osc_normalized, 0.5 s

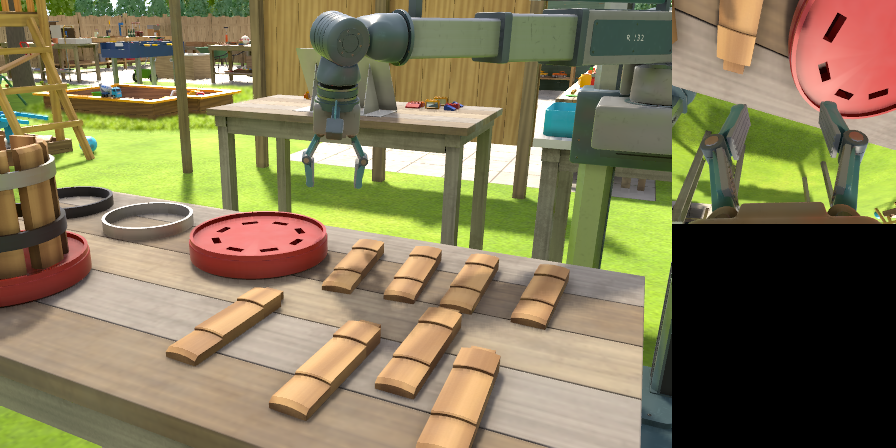R 608 -493 125, -14 -11 -98, 44 -90 3, 66. Base. Camera 1483 -70 372, -86 -41 -32, -43 90 0

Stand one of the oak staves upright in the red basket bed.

[0.428, 0.352, -0.356, 0.100, -0.177, -0.419, -0.37, 0.000, 0.000, 0.000]
